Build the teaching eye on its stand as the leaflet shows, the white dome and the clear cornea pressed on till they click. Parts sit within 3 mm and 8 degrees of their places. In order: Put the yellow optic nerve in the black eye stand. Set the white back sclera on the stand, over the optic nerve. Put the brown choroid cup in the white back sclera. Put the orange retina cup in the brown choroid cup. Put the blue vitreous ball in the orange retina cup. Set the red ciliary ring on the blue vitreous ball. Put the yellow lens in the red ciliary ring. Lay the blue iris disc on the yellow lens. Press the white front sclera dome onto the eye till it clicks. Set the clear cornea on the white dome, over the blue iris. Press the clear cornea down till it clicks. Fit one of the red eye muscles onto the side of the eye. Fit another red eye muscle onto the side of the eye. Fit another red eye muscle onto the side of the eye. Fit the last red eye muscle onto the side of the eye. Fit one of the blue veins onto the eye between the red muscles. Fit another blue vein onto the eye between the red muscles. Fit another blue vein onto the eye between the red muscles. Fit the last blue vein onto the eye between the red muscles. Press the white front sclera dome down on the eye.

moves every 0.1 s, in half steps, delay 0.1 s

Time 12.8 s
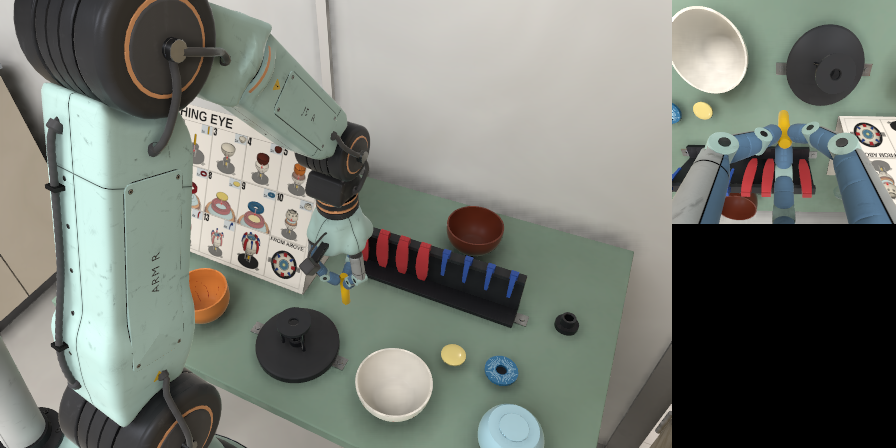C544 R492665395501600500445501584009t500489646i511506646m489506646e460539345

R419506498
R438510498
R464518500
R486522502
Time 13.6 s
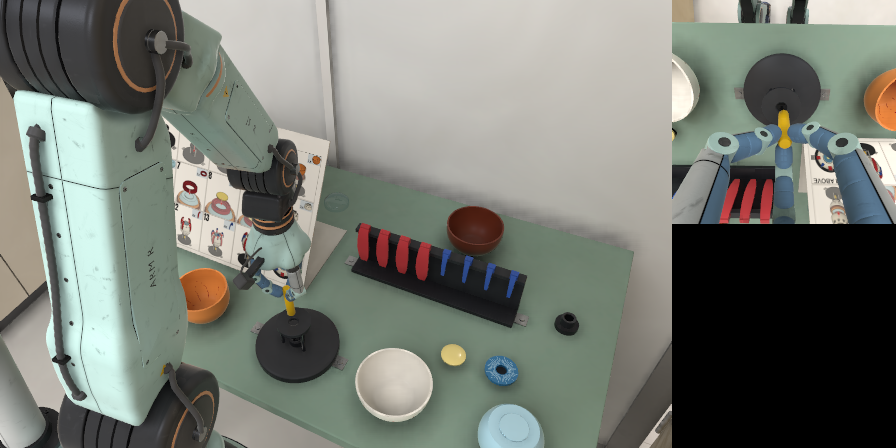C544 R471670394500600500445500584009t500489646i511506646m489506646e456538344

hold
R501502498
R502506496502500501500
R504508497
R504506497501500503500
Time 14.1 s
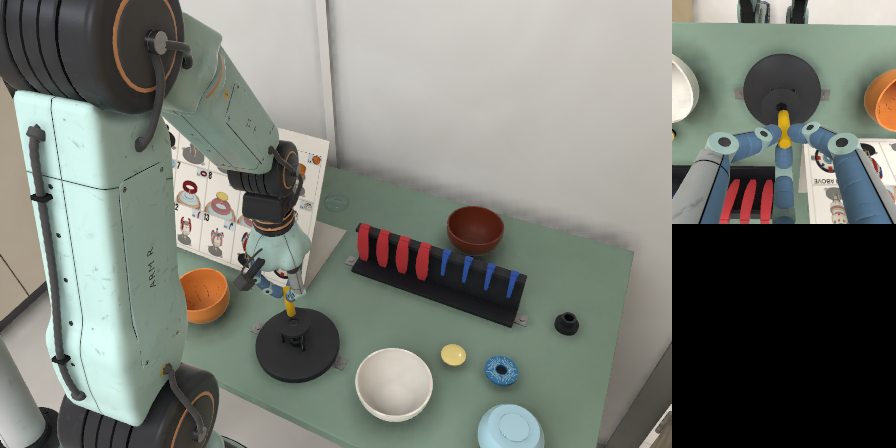C544 R472671394500600500445500584009t500489646i511506646m489506646e456538344

R504506497
R502506496
R501508498
R500510500
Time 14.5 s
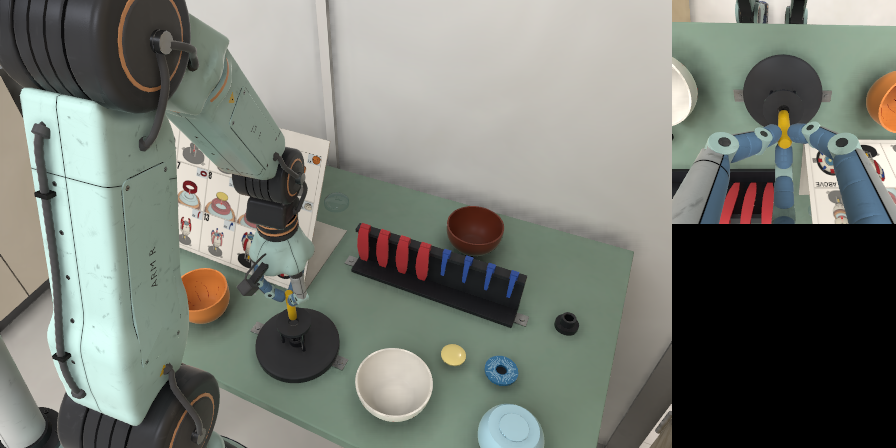C544 R472672393498600501445499584009t500489646i511506646m489506646e457539345

R500510500
R500510500
R500510500
R500510500
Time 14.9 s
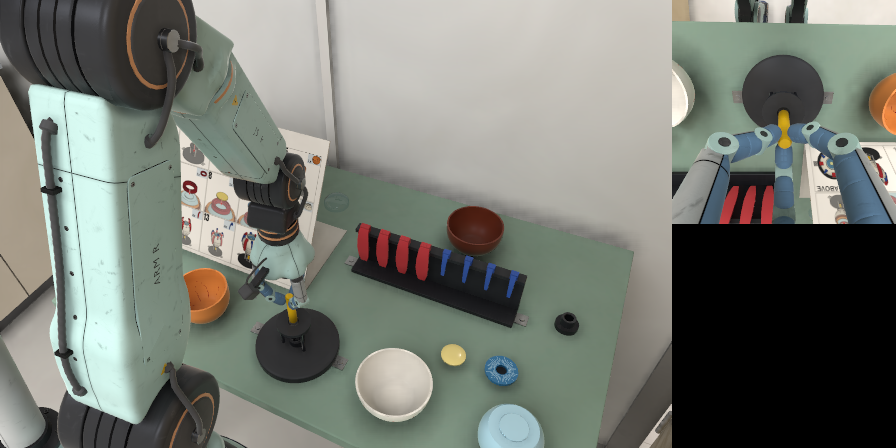C544 R472674393499600501445499584009t500489646i511506646m489506646e458539347

R500510500
R500512500
R500512500
R500510500
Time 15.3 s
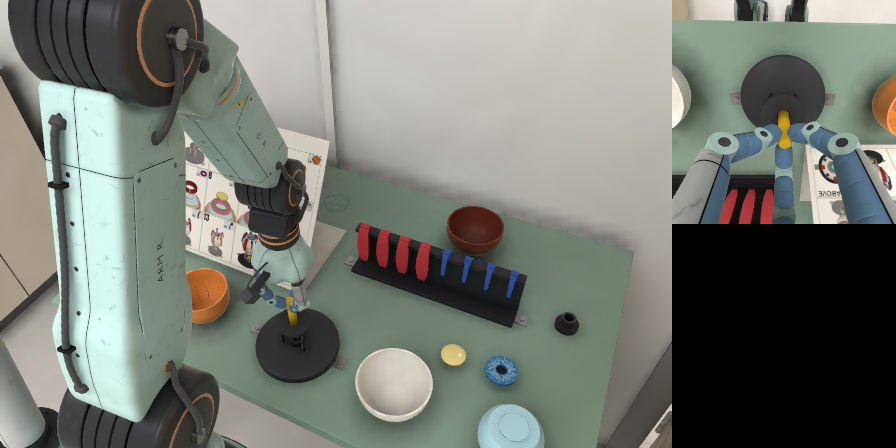C544 R472677393499600501445499584009t500489646i511506646m489506646e459540350

R500510500
R500510500
R500510500
R500510500
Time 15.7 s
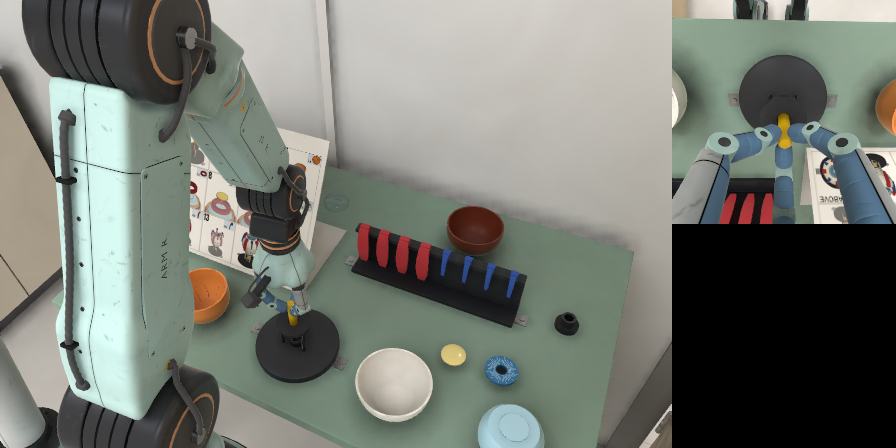C544 R472679393499600501445499584009t500489646i511506646m489506646e460541352

R500510500
R500510500
R500510500
R500512500
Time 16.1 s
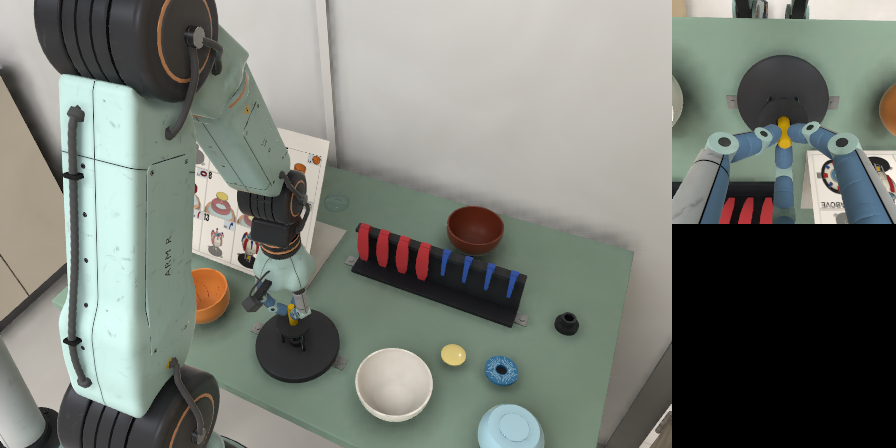C544 R472681393499600501445499584009t500489646i511506646m489506646e460542354

R500510500
R500510500
R500510500
R500510500
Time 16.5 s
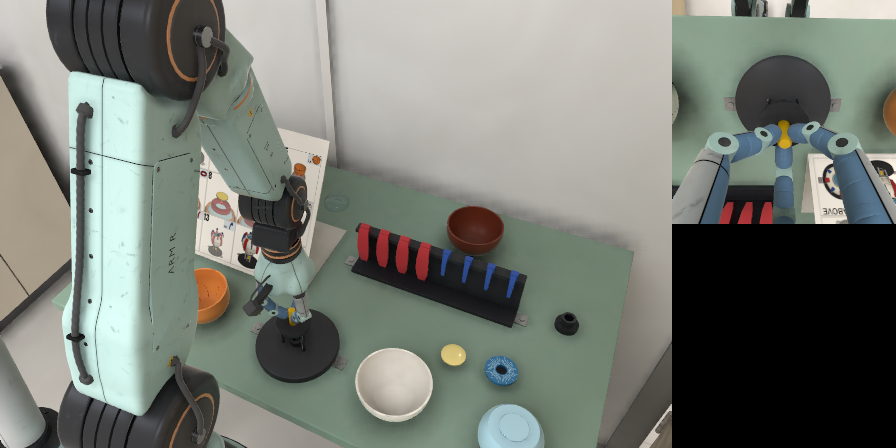C544 R472684393499600500445499584009t500489646i511506646m489506646e461543356

R500510500
R500510500t500507497i490494495m509495495
R500506500t500503499i497498498m503498498
Rt500499500i501501500m499501500
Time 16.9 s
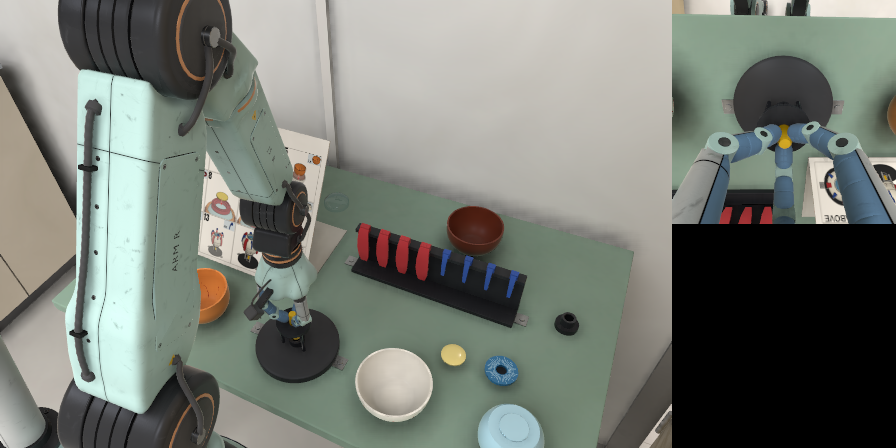C544 R472686393499600500445499584009t500488646i511506646m489506646e462544358

Rt500497500i503502500m497502500
R500500500499500502500t500495500i504502500m496502500
Rt500492500i506503500m494503500
Rt500494500i504502500m496503500
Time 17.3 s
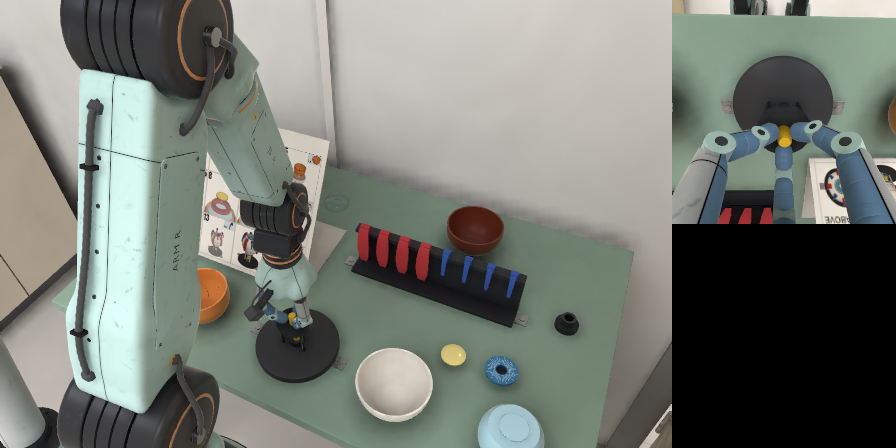C544 R472686393498600500445499584016t500485646i514508646m486508646e462544359

hold
hold
hold
R500486500
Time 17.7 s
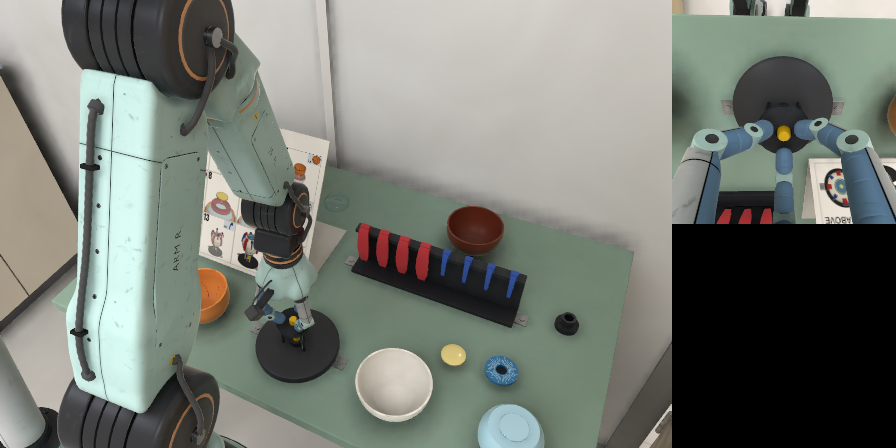C544 R472686393498600500445499584025t500479646i518510646m482511646e462544359

R503472499
R517470488
R537480476t500494500i506504500m494503500
R561490459501500498500t500482500i516510500m484509500
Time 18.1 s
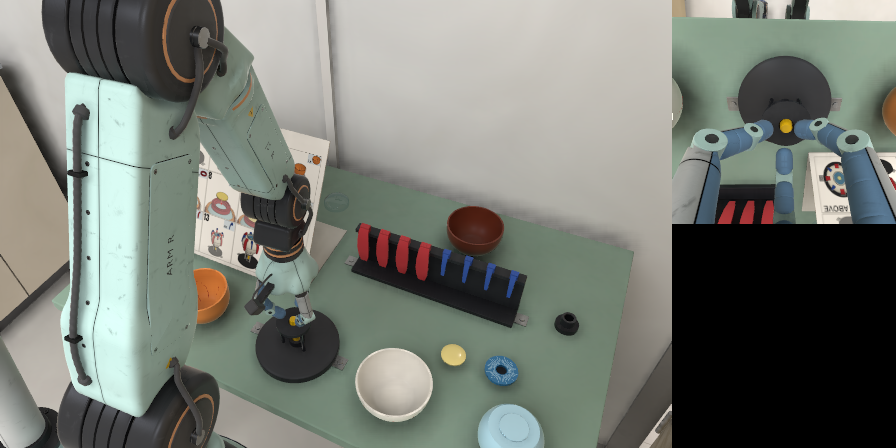C544 R474681392498600500446499584026t500479646i518510646m482511646e461542354

R581496444t500471500i525515500m475514500
R591498438499500497500t500465500i531518500m469518500
R595500433t500463500i533519500m467519500
R593502434497500496500t500473500i526515500m474515500
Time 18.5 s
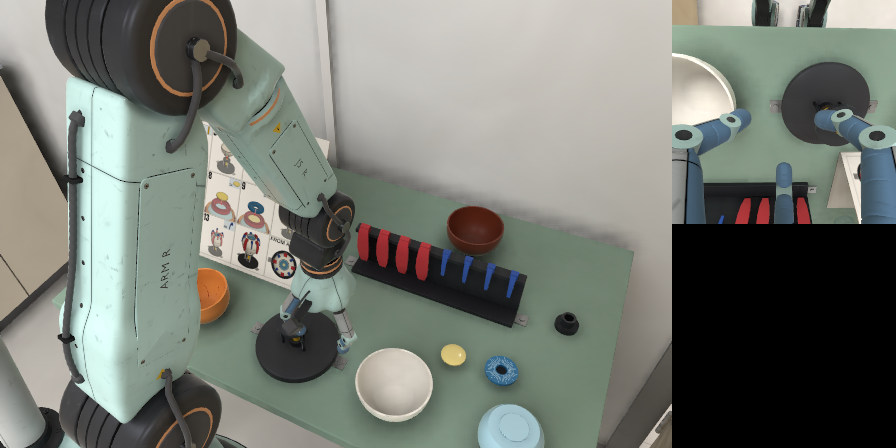C544 R490680381498600501445498584081t500450647i541524647m459524647e465541348

R586502440t500484499i516509499
R570504452
R551508465
R528516480
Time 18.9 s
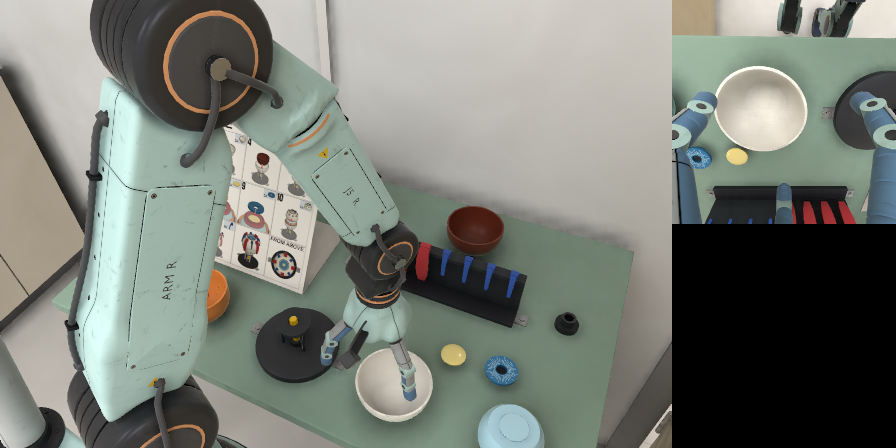C544 R508680369499600501445499584139t500422647i567539647m433539647e472542346

R510520494
R501516498
hold
hold
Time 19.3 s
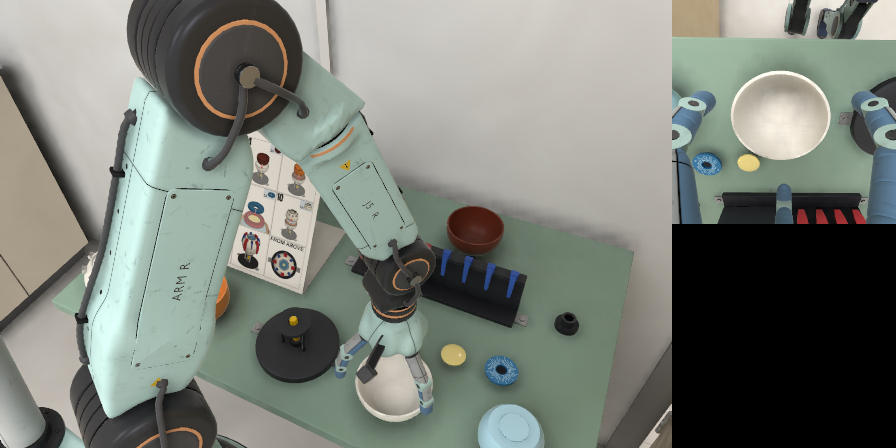C544 R512684366500600500445500584141t500421646i568539647m433539647e477544347

hold
R502514501
R503528499
R503534499
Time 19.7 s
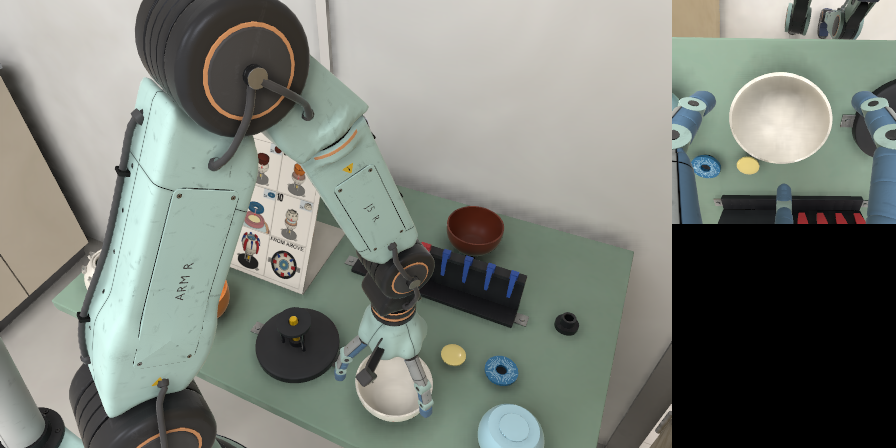C544 R512686366500600500445500584141t500421646i568539647m433539647e478545348

R500532500
R498524499
R500516500
R500508500
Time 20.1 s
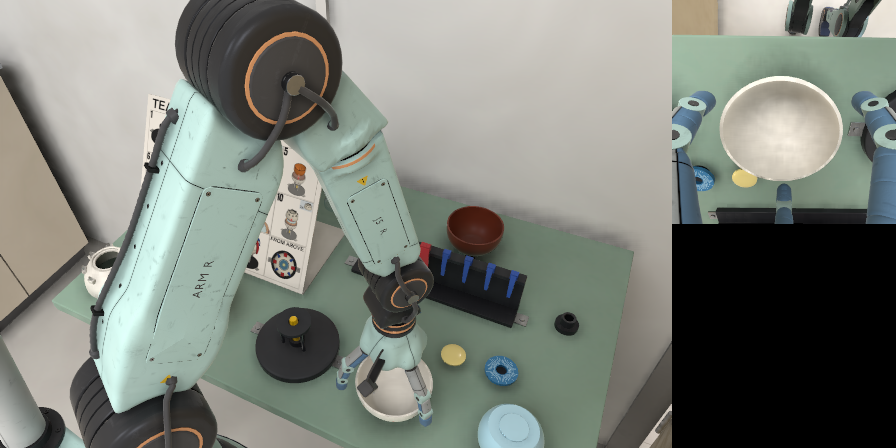C544 R512692366500600500446500584141t500421646i568539647m433539647e483548351

hold
hold
Rt500507501i496497500m504497500
Rt500513501i490494500m510494500
Rt500512500
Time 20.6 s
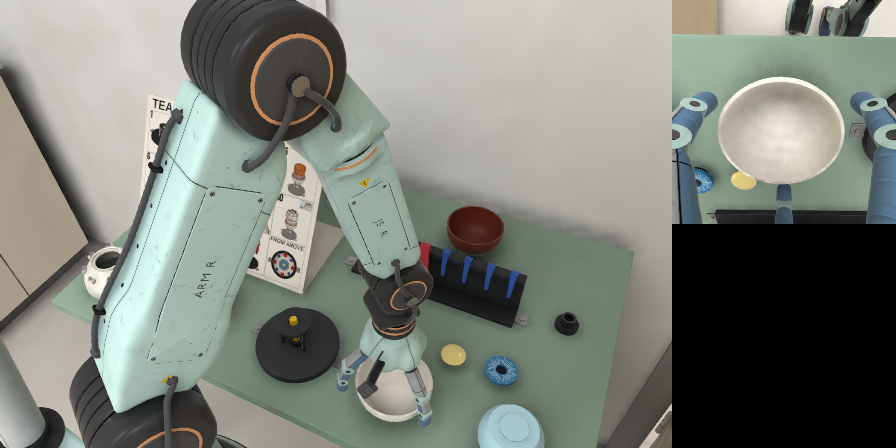C544 R512693366500600500445500584134t500425647i565537647m435537647e484549352

Rt500508499i491495499m509495499
Rt500504499i492495499m508496499
Rt500493500i497498500m498501500
Rt500497501i497499501m503498501
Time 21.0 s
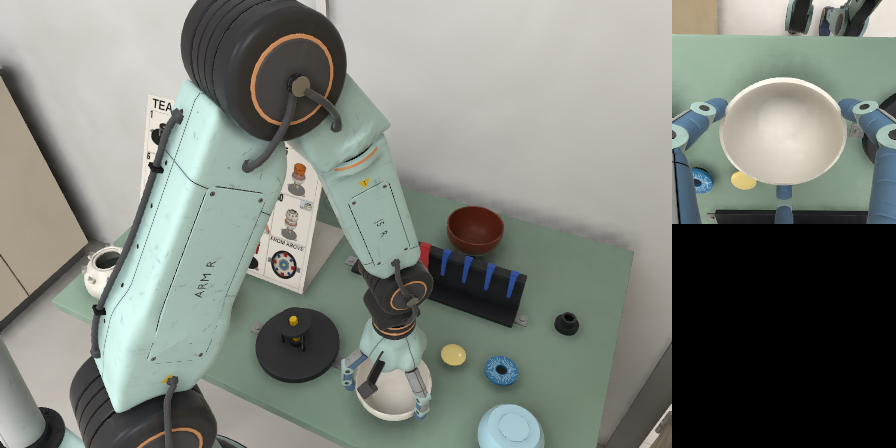C544 R512693366500600500445500584115t500433646i556531646m443533646e484549352

Rt500503502i493497502m509495502
Rt500510502i487493501m516491501
hold
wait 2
R497482501
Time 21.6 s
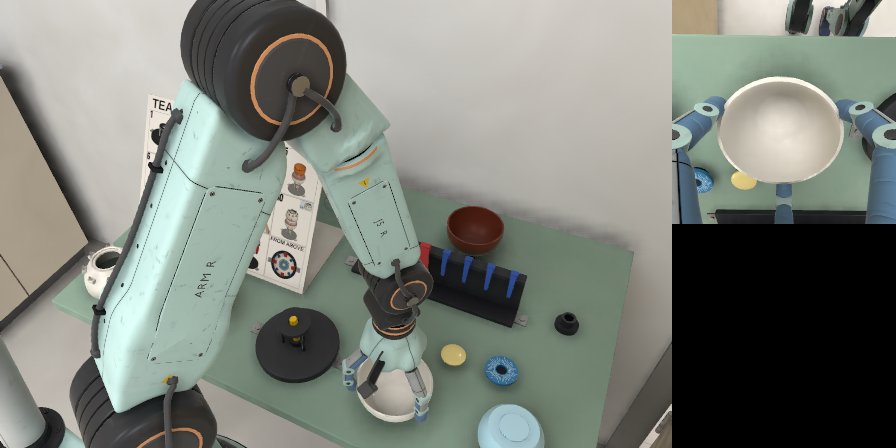C544 R512693366500600500445500584112t500432648i553530647m445532647e484549352

R494462504
R474446516
R453438532
R438434543
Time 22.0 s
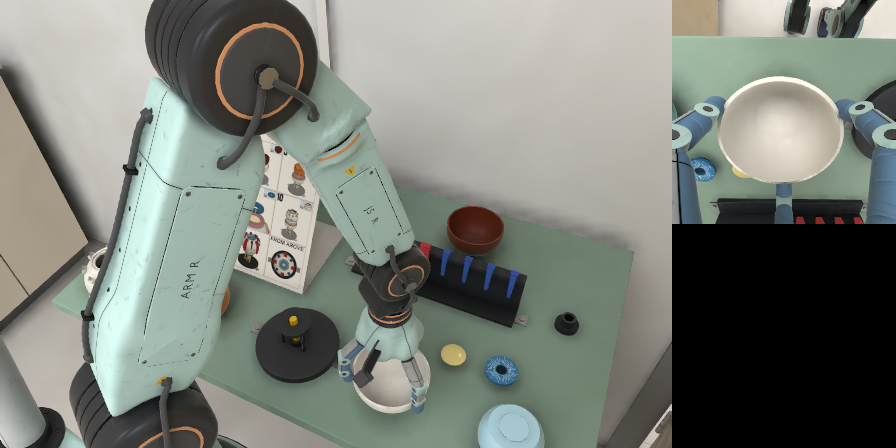C544 R508684368500600500446500584113t500432648i553530647m445532647e472542347

R430434550
R424444554
R418456558
R413472559
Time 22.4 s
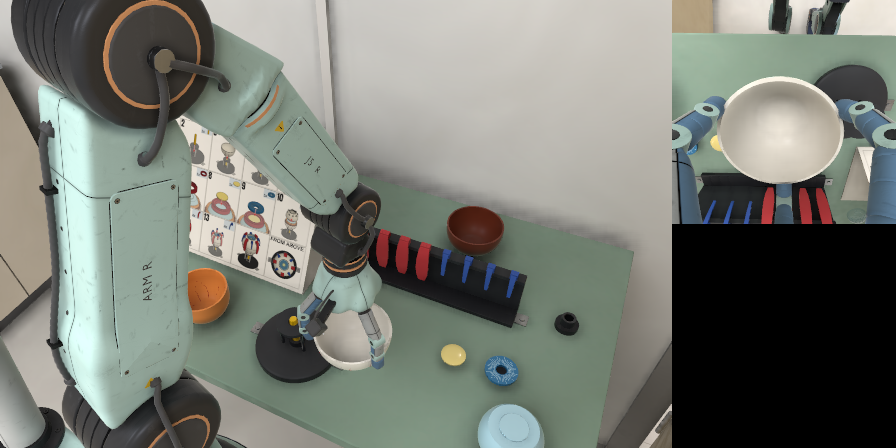C544 R495671378501600500446501584113t500432648i553530647m445532647e460538341

R411482563
R424492554
R442500541
R465514525
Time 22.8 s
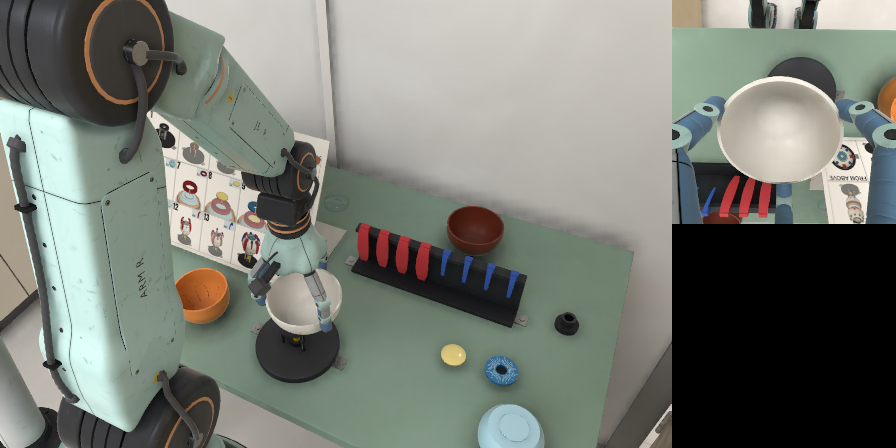C544 R476667390501600499445501584113t500432648i553530647m445532647e455537340

R486522511
R496516503
hold
hold
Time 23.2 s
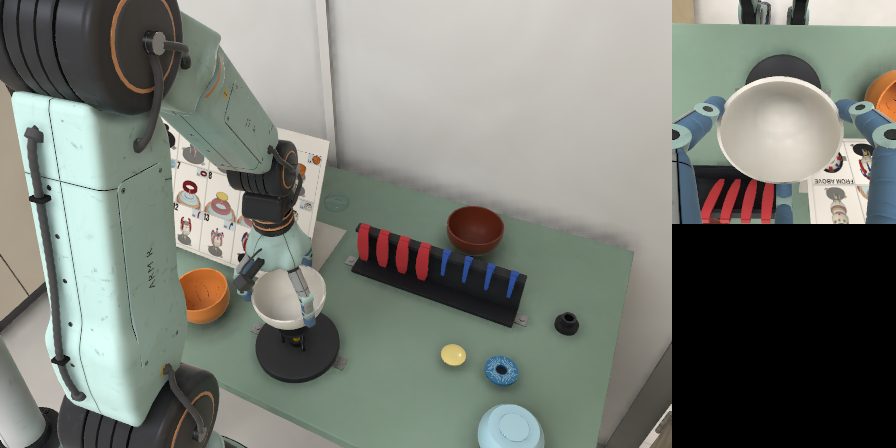C544 R472670394500600500445500584113t500432648i553530647m445532647e456538344

hold
R500502500
R499504502
R497506501
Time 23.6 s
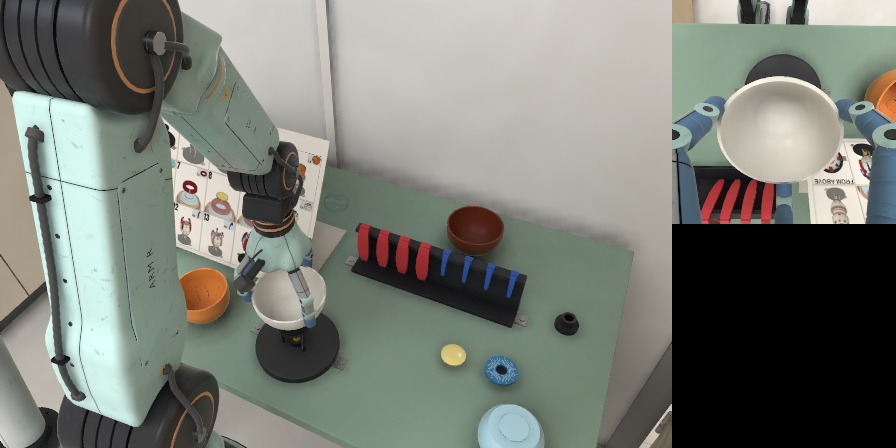C544 R472670394500600500445500584113t500432648i553530647m445532647e456538344

R500506500
R500506500
R500506500
R500506500m512492501
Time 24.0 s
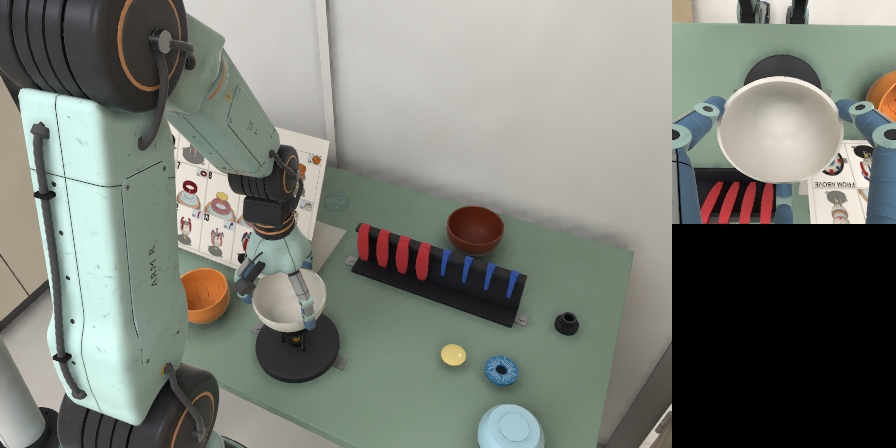C544 R471672394500600500446500584113t500432648i553530647m445532647e457539345

R500508500
R500508500
R500508500
R500506500t500504501i494497501m506496501
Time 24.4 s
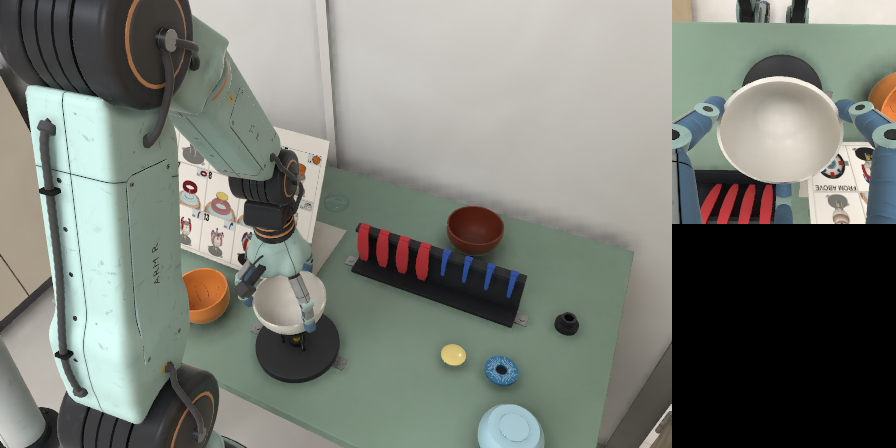C544 R471674394500600500445500584113t500432648i553530647m445531647e457539347

Rt500501500i500500501m501500500
Rt500498500i502501500m498501500
Rt500496500i503502500m497502500
Rt500493499i508505499m493504500
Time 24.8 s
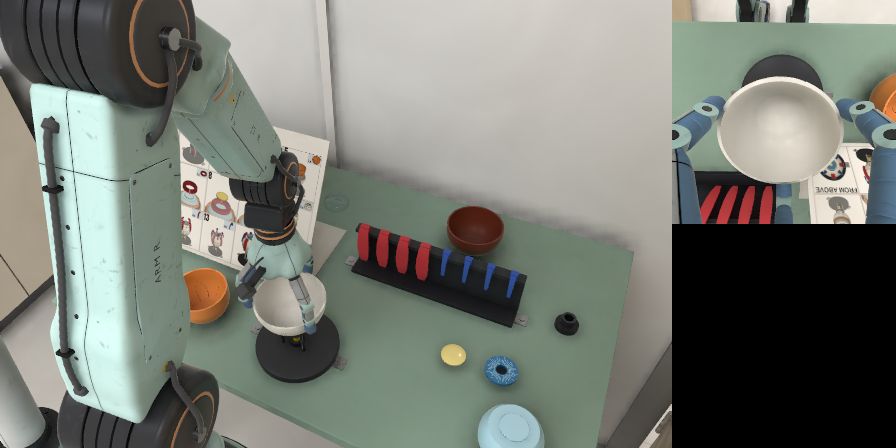C544 R471674394500600500445500584116t500431648i555531648m444532647e458539348

Rt500496499
Rt500499499
Rt500502500
Ri501501500
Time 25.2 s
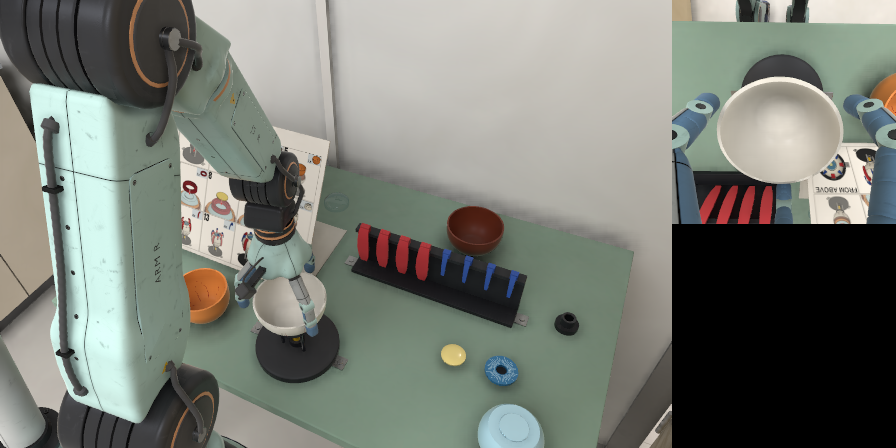C544 R471674394500600500445500584129t500426647i562535647m437536647e458539348

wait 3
R500484500
R504466502
R515466510
R534474521
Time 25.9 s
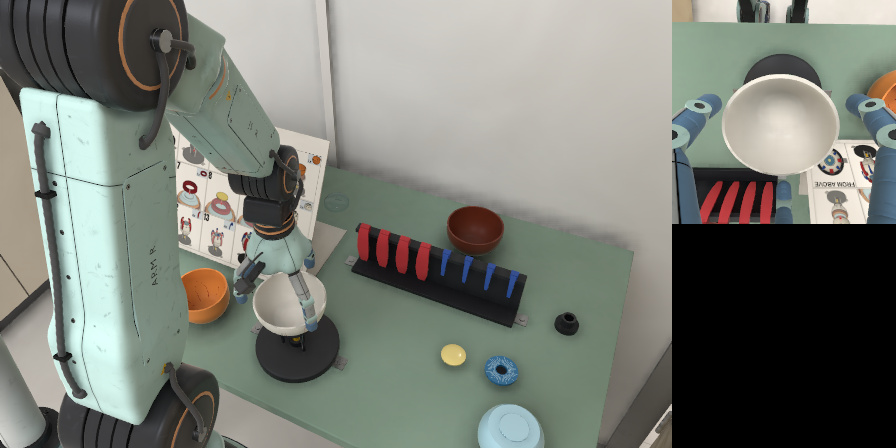C544 R472671394500600500445500584130t500427647i563536647m437536647e456538344

R563484540
R586492556498500499500
R596498563
R600502568
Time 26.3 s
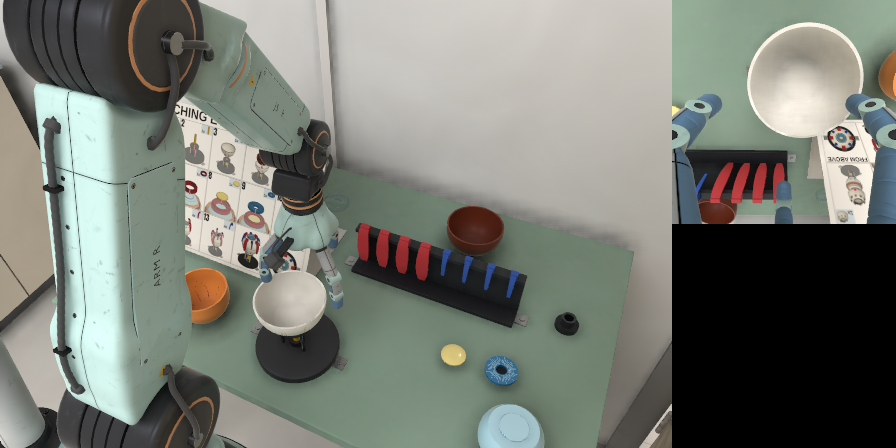C544 R484666402500600499445500584130t500427647i563536647m437536647e460540349

R602506568
R601510566
R601512566
R603514567
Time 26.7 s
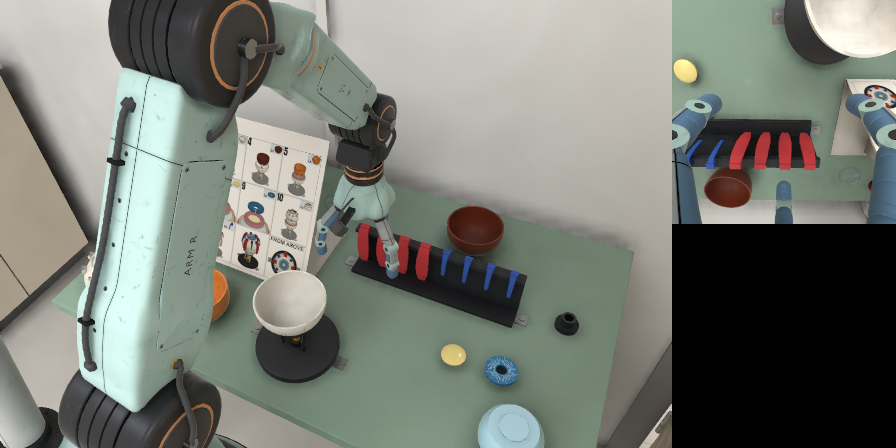C544 R506667417499600499445500584130t500427647i563536647m437536647e472548362

R600514568
R602516568
R601518566
R600520568
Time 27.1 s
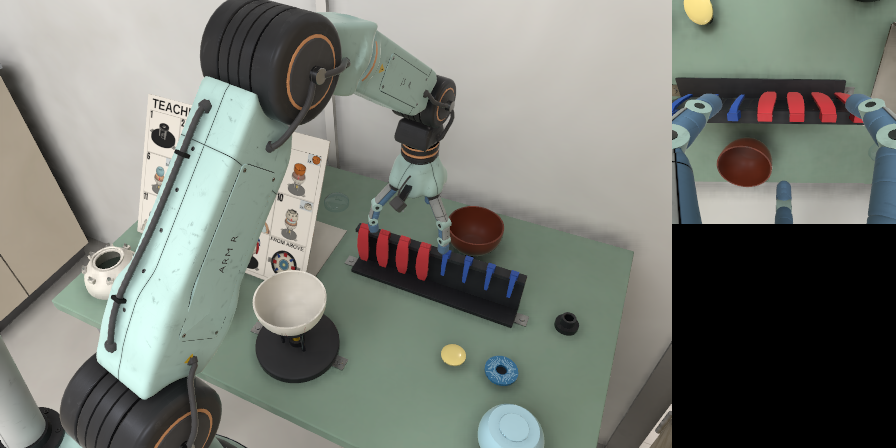C544 R529670432499600499445501584130t500427647i563536647m437536647e485562374

R595528565
R592538561
R579542552
R558540540
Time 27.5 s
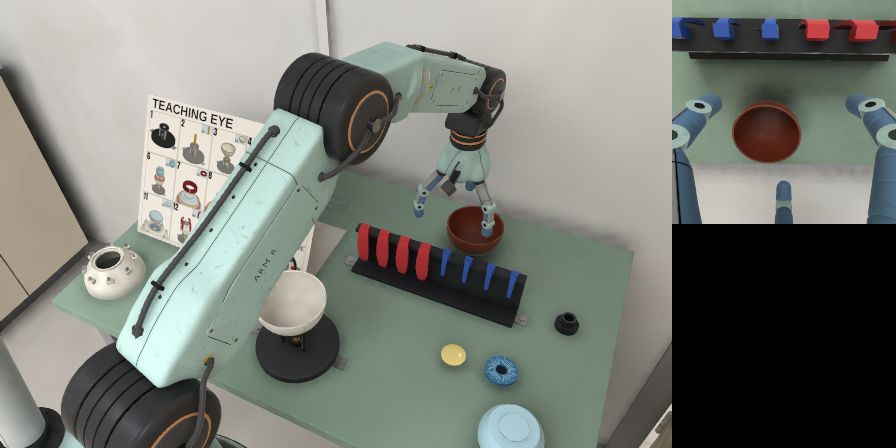C544 R550676445499600499445501584130t500427647i563536647m437536647e498584384

R533536523
R513532509
R503518504
R500506500501502498500
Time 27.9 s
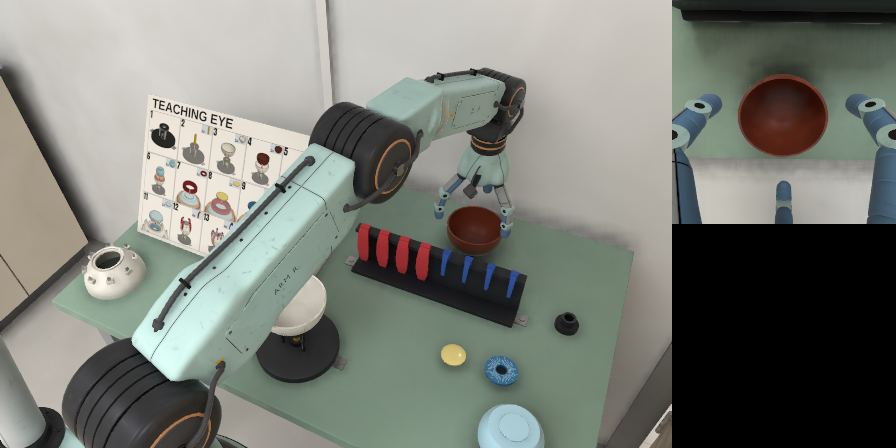C544 R559684451500600499445500584130t500427647i563536647m437536647e504600388

hold
hold
R497512501
R497526501
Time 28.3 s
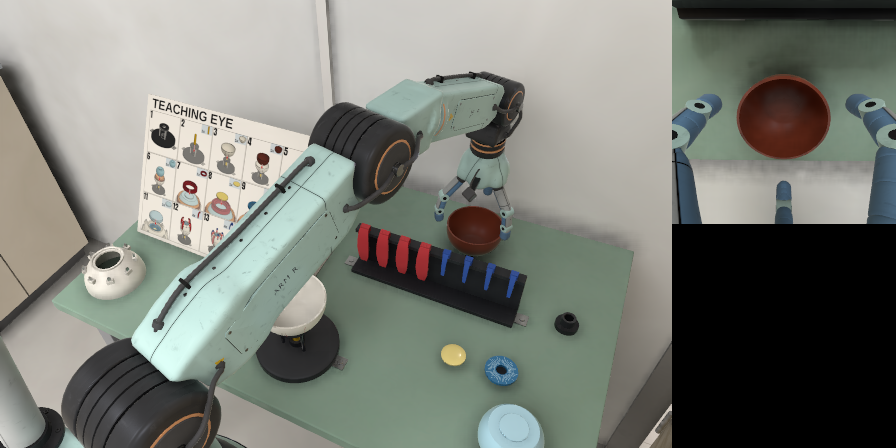C544 R559685451500600500446501584130t500427647i563536647m437536647e503600388

R498532499
R498530499
R500524500
R500516500
